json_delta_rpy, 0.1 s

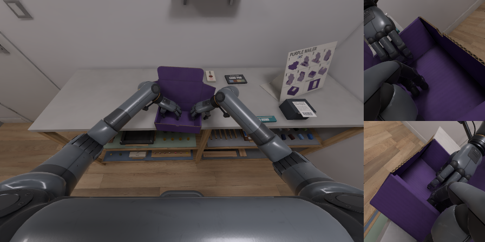R 547 -106 834, 9 2 -100, 9 100 3, 44, tips 17 17 123, 26 77 125, 6 77 125, -15 77 121. L 565 67 819, 1 -1 -100, 9 100 -1, 67, tips 17 -5 123, 27 -89 125, 6 -89 124, -16 -89 121. Base. Head 0 55. Camera 120 0 1407, 58 0 -82, 0 -100 0

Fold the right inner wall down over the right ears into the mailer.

{"right": {"position": {"x": -0.8, "y": 0.2, "z": -5.2}, "rotation": {"roll": -1.3, "pitch": 0.2, "yaw": -0.2}, "grip": 0.44}, "left": {"grip": 0.55}}
